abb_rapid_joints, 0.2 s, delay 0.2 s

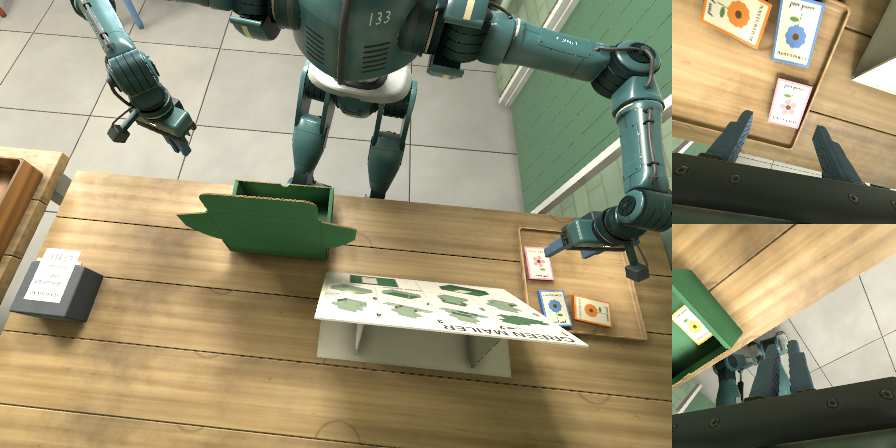R joints 118 71 -112 121 100 -89 58, 375 -305 172, 0 0 -100, -17 -98 0, 12. L joints 102 90 -104 89 90 -89 12, 367 564 112, -1 0 -100, 23 -97 0, 70. Torso joints 334. Base. Camera 745 136 829, -39 -9 -91, -26 97 2
T_ROB_R: MoveAbsJ [118.5,70.6,-112.4,120.6,100.2,-89.4,58.1], vmax, fine, tool0;
T_ROB_R: g_MoveTo 11.6;
T_ROB_L: MoveAbsJ [102.2,90.2,-103.8,89.0,90.2,-88.9,12.4], vmax, fine, tool0;
T_ROB_L: g_MoveTo 69.8;
Set_torso [334.2];
Set_base [0.0,0.0,0.0];

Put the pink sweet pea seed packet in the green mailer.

T_ROB_L: MoveAbsJ [99.7,89.3,-103.7,89.9,88.7,-87.8,-4.9], vmax, fine, tool0;
T_ROB_L: g_MoveTo 80.6;
Set_base [0.0,-0.1,0.0];
